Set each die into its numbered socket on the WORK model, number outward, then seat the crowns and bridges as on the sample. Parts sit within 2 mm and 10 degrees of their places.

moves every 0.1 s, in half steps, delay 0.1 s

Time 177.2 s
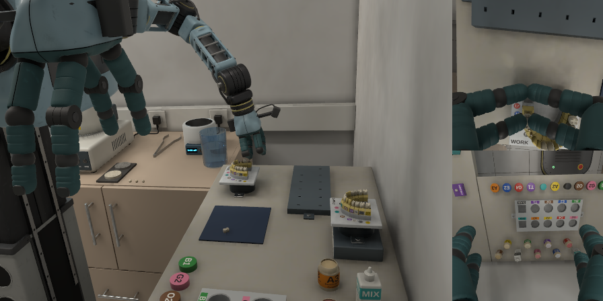C521 R466531333500600500523500597111t519434631i519566631m481566631r481434631e393486314 L512606499522597497487500401000t519506609i519493608m481492610r481508610e463513556

hold
L496500500
L496502500498500500500
L494504500
L496506500
L496508500
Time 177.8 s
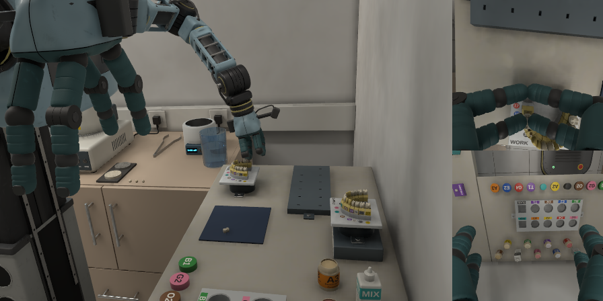C521 R466531333500600500523500597111t519434631i519566631m481566631r481434631e393486314 L512607499522597496487499401000t519506609i519493608m481492610r481508610e463513556

L498508500
L498506500
L498504500
hold
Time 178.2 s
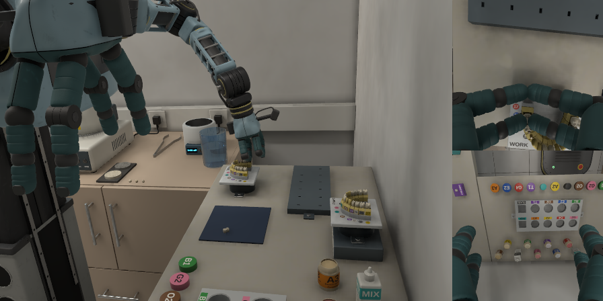C521 R466531333500600500523500597111t519434631i519566631m481566631r481434631e393486314 L512608499522597496487499401000t519506609i519493608m481492610r481508610e463514555

hold
hold
hold
hold
